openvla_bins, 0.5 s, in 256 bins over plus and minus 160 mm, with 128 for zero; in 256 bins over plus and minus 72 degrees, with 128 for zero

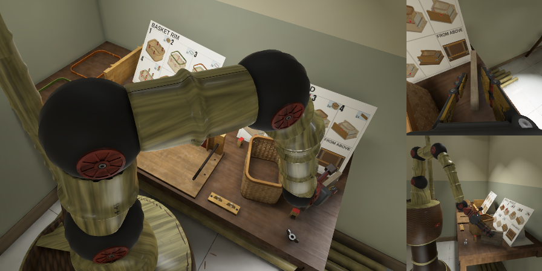R 402 169 941, 57 11 81, 59 63 -50, 38. Base. Camera 869, 6 -66 -75

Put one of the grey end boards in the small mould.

128 128 128 128 128 128 0 128 128 128
